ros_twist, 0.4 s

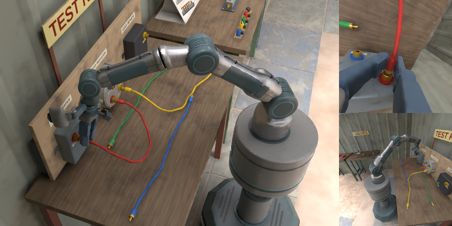R 656 411 170, 10 28 -95, -2 96 28, 16. Base. Camera 59 1132 1259, 24 -64 -73, -94 -34 0

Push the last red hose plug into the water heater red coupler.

twist: {linear: {x: 0.034, y: -0.002, z: 0.003}, angular: {x: 0.00, y: -0.01, z: 0.00}}
gripper: {position: 0.000}
cmd_vel: {linear: {x: -0.001, y: 0.000}, angular: {z: 0.002}}
